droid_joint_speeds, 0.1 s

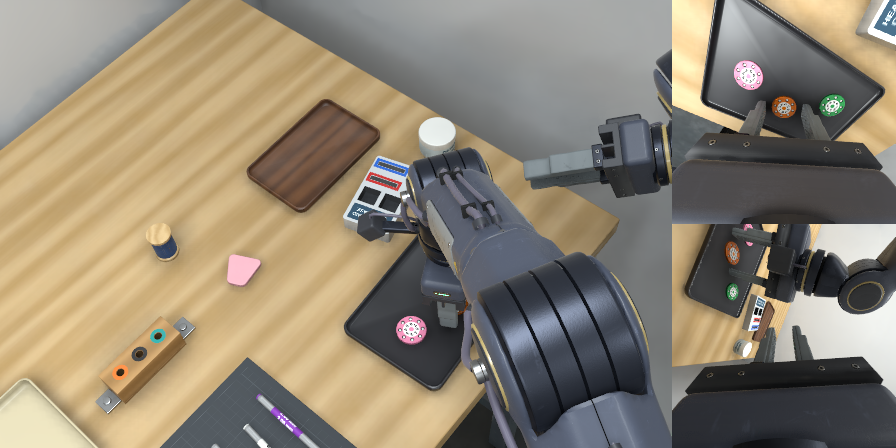R joints -33 50 -83 138 -63 -95 -78, 442 -229 161, 82 47 -32, 11 42 90, 24. L joints -40 66 -8 72 -9 56 63, 476 -115 21, -4 -2 -100, 36 -93 0, 52. Torso joints 536. Camera 240 301 922, 39 -39 -84, -80 -59 -9

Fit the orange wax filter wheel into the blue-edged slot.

[0.00, 0.00, 0.00, 0.00, 0.00, 0.00, 0.00, 0.78, 0.00, 0.01, 0.00, 0.01, 0.00, -0.02, 0.00, 0.53, 0.000]
